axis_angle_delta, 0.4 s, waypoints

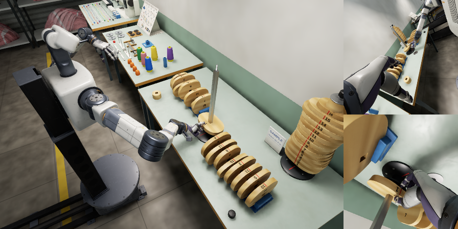R 537 -446 93, 99 -10 -1, -1 -1 -100, 14, tips 15 26 124, 15 64 124, 6 45 62, -10 43 56, -22 41 51. L 354 252 334, 12 -32 -94, -32 88 -34, 96, tips 15 12 123, 21 -106 124, 4 -106 125, -13 -107 122, -28 -104 102. Base. Camera -110 -998 998, 44 58 -69, 76 -65 -6

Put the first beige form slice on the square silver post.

right position: -2.6 0.7 -0.1; rotation: 0.68 -0.62 -0.39 1.1; gripper: 1.9; thumb: 0.0 0.0 0.0; index: -0.1 0.8 0.2; middle: 0.0 0.0 0.0; ring: 0.0 0.0 0.0; little: 0.0 0.0 0.0
left position: 0.1 0.0 0.0
base: 0.0 0.0 0.0
